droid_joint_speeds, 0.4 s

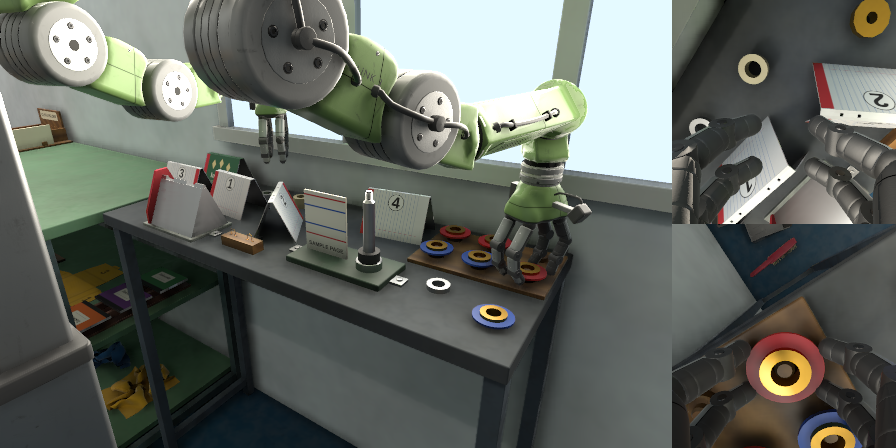R joints 12 5 45 41 144 110 -22, 547 -299 21, 0 -1 -100, -90 44 -1, 50, tips 18 -32 147, 18 34 147, -18 33 147, -18 -30 147. L joints 11 -1 54 58 58 -145 88, 527 280 136, 0 0 -100, -76 -65 0, 34, tips 18 25 147, 18 -25 146, -18 -25 146, -18 25 146. Torso joints 814. Base. Camera -160 -495 384, 70 61 -38, 65 -76 -3

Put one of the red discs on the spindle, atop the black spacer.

[0.00, 0.00, 0.00, 0.00, 0.00, 0.00, 0.00, 0.74, 0.001, 0.012, -0.002, 0.000, -0.020, -0.004, 0.000, -0.018, -0.004, 0.000, 0.010, -0.004, 0.00, 0.00, 0.00, 0.00, 0.00, 0.00, 0.00, 0.73, 0.000, 0.000, 0.000, 0.000, 0.000, 0.000, 0.000, 0.000, 0.000, 0.000, 0.000, 0.000, 0.000, 0.000, 0.000, 0.000]
